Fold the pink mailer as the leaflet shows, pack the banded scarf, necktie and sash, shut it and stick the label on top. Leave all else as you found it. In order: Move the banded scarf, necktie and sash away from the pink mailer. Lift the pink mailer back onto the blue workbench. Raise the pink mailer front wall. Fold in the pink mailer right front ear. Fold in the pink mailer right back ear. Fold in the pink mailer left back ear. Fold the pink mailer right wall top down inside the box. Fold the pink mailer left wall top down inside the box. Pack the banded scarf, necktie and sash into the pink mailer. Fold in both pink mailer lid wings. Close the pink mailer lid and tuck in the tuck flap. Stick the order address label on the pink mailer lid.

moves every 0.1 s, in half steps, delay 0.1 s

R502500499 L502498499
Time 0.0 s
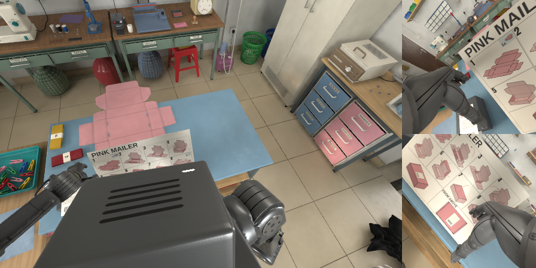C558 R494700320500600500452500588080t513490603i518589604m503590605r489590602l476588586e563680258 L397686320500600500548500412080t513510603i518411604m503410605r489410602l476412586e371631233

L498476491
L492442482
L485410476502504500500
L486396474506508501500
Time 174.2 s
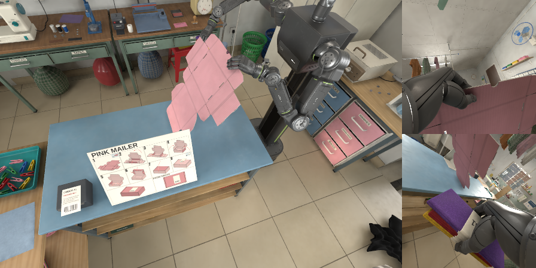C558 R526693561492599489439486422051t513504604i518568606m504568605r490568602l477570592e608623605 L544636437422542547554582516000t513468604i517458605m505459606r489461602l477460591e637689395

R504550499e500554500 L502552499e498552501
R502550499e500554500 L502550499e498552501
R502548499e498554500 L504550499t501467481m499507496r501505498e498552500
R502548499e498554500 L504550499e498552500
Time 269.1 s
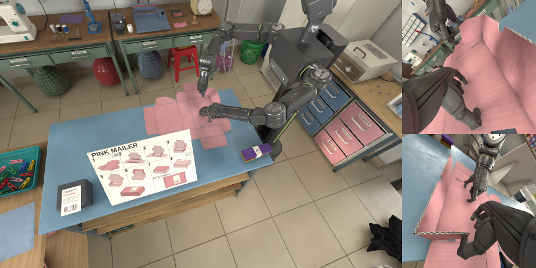C558 R522720475501600507480507402025t514513590i513565591m505536562r492534556l482533550e557666559 L525736435500600500551500414038t513496596i513426597m506463562r491466556l482467550e594663383

R425452520480502522500e510490525
R402482527472504528500e513506524
R393496531470506530500
R391504531469506532500
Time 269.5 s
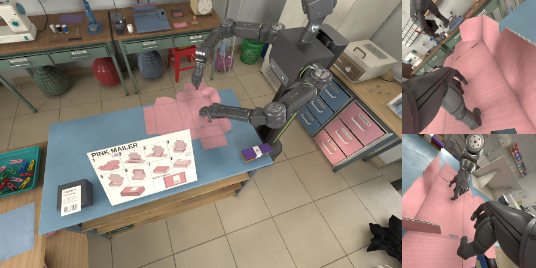C558 R506712479486599493479490403025t513513590i513565591m505536562r492534556l482533550e559665564 L525736435500600500551500414038t512495596i512426597m506463562r491466556l482467550e594663383

R391506531471506534500 Li499494501
R391508531471506534500
R394512529471506532500
R403534525474506531500
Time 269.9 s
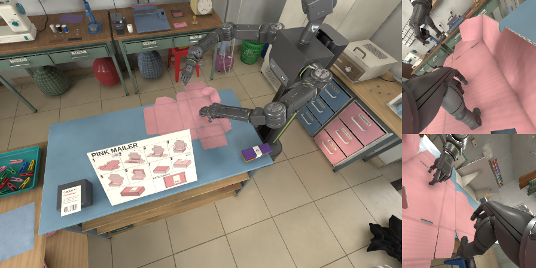C558 R490711483469593478480472406025t513513590i513565591m505536562r492534556l482533550e560670564 L525736435500600500551500414038t512495596i513426597m506463562r491466556l482467550e594663383

R419564521477504525500
R447598514485504517500
R474614506
R492590500
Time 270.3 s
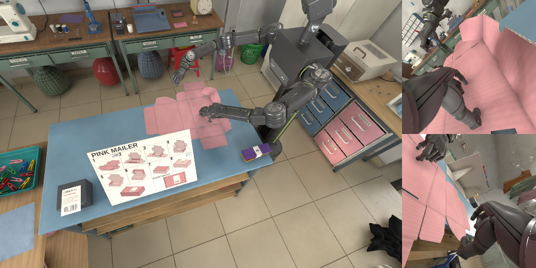C558 R477722487457584468483458411025t513513590i513565591m505536562r492534556l482533550e561682557 L525736435500600500551500414038t513495596i513426597m506463562r491466556l482467550e594662383

hold
R500518498
hold
hold
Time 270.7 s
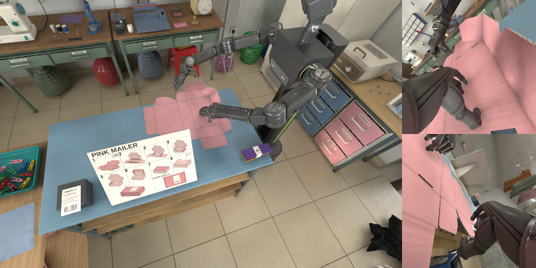C558 R476730487456584468483457411025t513513590i513565591m505536562r492534556l482533550e562688552 L525736435500600500551500414038t513495596i513426597m506463562r491466556l482467550e594662383

hold
hold
R499518496
R500534494 Lt501498501
R501544488
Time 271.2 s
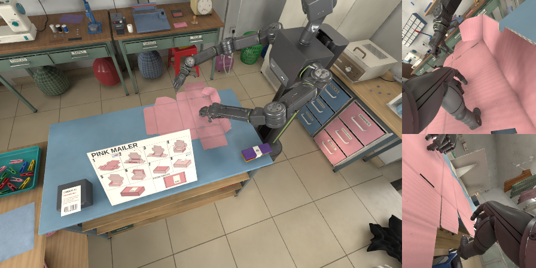C558 R476733486456584469482458411025t513513590i513565591m505536562r492534556l482533550e563689551 L525736435500600500551500414038t513495596i513426597m506463562r491466556l482467550e594662383

R502544482
R505530472e499510479 Li498494501
R507514463e497502487
R507484463504500499500e489482503
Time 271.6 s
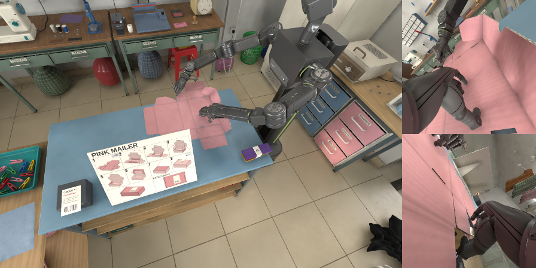C558 R477738483456584469482458411025t513513590i513565591m505536562r492534556l482533550e563691547 L525736435500600500551500414038t513495595i513426596m506463562r491466556l482467550e594663383

R506460467511498499500
R508446467517490498500
R511446464524482496500t501500500
R514452454530478495500t501501500
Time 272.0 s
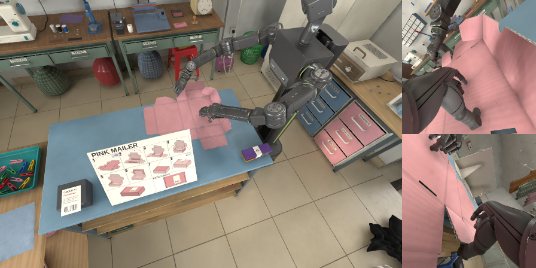C558 R479732478457586473485464408026t513512590i513565591m505536562r492534556l482533550e560687548 L525736435500600500551500414038t513495595i512426596m506463562r491466556l482467550e594663383

R514462444536480495500t502501500
R516472438540486496500
R515482434538494497500t501501500 Lt501497502i499494502
R515494434531502500500e478456439
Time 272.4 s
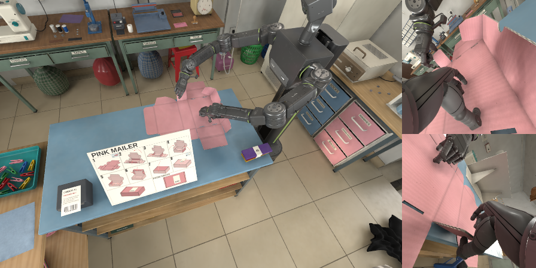C558 R482725468462592487495484401026t514513591i513565591m505536562r492534556l482533550e555677543 L525736435500600500551500414038t513495595i512426596m506463562r491466556l482467550e594663383

R513506433523504500500t500502500e487468437
R512518435513504499500t499502500
R513530441508502500500 Li498494502
R513544450502502499500
